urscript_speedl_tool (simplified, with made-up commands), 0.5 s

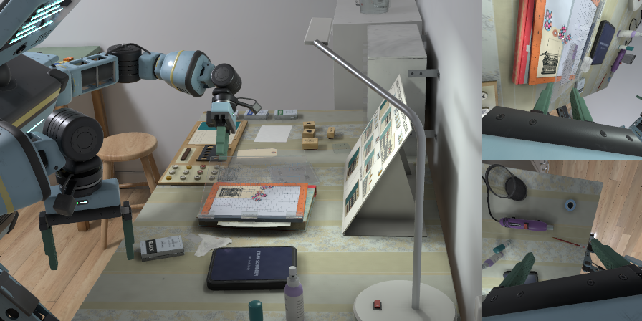R -280 554 938, -2 100 -2, -98 -2 -18, 110. L -99 676 1622, -11 75 -66, -11 -66 -74, 34. Base. Camera 808, -3 40 92, 100 7 0

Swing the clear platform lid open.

right: speedl(in_tool([0.000, 0.000, 0.000, 0.00, 0.00, 0.00]), a=5)
right: rq_move(0)
left: speedl(in_tool([-0.012, 0.184, -0.029, 0.41, 0.25, -0.01]), a=5)
left: rq_move(176)
set_base([0.000, 0.000, 0.000])
